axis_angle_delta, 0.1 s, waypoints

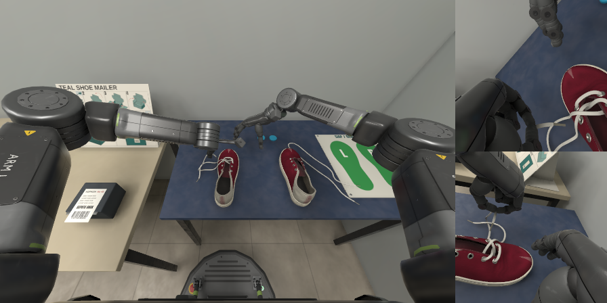R 550 -87 147, -24 13 -96, 47 88 0, 96, tips 15 -12 123, 21 106 124, 4 106 125, -13 107 122, -28 105 102. L 511 71 116, 0 16 -99, -100 1 1, 0, tips 18 -39 107, 19 -51 108, 7 -43 68, -10 -41 60, -22 -40 54. Base. Head 0 46. Camera 101 -1 602, 65 0 -76, 0 -100 0

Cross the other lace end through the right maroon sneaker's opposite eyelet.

right position: 0.0 0.1 0.0; rotation: -0.15 -0.70 0.70 0.4; gripper: 9.5; thumb: 0.0 0.1 0.0; index: -0.1 -0.1 0.0; middle: 0.0 0.0 0.0; ring: 0.0 0.0 0.0; little: 0.0 -0.1 0.1
left position: 1.0 -1.1 -0.1; rotation: -0.54 -0.62 -0.57 0.4; thumb: 0.0 -0.3 -0.1; index: 0.0 0.3 -0.2; middle: 0.0 0.0 0.0; ring: 0.0 0.0 0.0; little: 0.0 0.0 0.0
base: 0.0 0.0 0.0
head: -0.1 -0.4
